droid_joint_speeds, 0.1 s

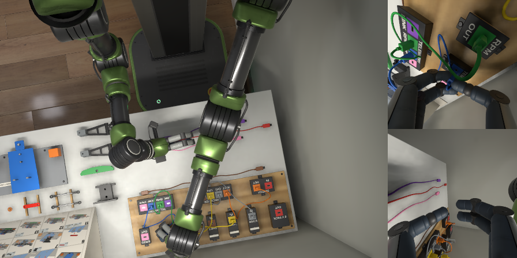R joints -3 -5 122 38 -110 -77, 397 -8 114, -7 97 -25, -7 25 97, 13, tips 0 -16 129, 12 15 130, -12 15 131. L joints -27 53 37 -6 -65 -120, 691 -160 42, -19 -43 -88, 87 33 -35, 0, tips 0 7 127, 12 -10 131, -12 3 127. Torso joints 574. Base. Camera 461 -22 1401, -7 2 -100, 18 98 0

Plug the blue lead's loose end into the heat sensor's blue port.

[0.00, 0.00, 0.00, 0.00, 0.00, 0.00, 0.89, 0.000, 0.000, 0.000, 0.000, 0.000, 0.000, 0.000, 0.000, 0.000, 0.00, 0.00, 0.01, 0.00, 0.00, 0.00, 1.00, 0.000, 0.000, 0.000, 0.000, 0.000, 0.000, 0.000, 0.000, 0.000, 0.000, 0.000, 0.000, 0.00]
